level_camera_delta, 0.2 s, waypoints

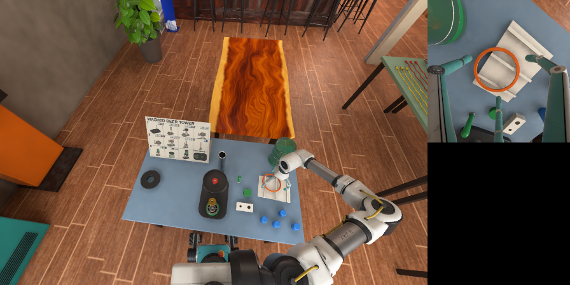R 371 1075 373, 0 100 0, -12 0 -99, 141, tips 0 -77 200, 67 38 200, -66 38 200. Base. Camera 1115, 0 85 53, 100 1 0

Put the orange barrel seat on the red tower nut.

R496500504500537500499t500501500i499500500m500500500 B500500500
